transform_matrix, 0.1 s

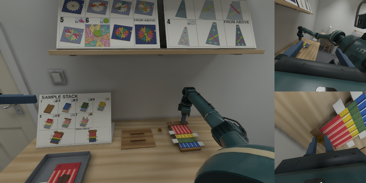R 421 -641 69, -1 2 -100, -57 82 2, 25. L 397 61 414, -39 -92 -7, -92 39 3, 110. Base. Camera 106 -52 535, 76 -51 -39, -56 -83 0
right matrix: -0.822 -0.569 -0.006 0.421 -0.569 0.822 0.015 -0.641 -0.004 0.016 -1.000 0.069; gripper: 0.025
left matrix: -0.001 -0.920 -0.392 0.397 -0.074 0.391 -0.918 0.061 0.997 0.028 -0.069 0.414; gripper: 0.110
base: 0.000 0.000 0.000

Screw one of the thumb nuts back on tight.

right matrix: -0.620 -0.785 -0.011 0.420 -0.785 0.620 0.013 -0.641 -0.004 0.016 -1.000 0.067; gripper: 0.034
left matrix: -0.001 -0.920 -0.392 0.397 -0.075 0.391 -0.918 0.061 0.997 0.028 -0.069 0.414
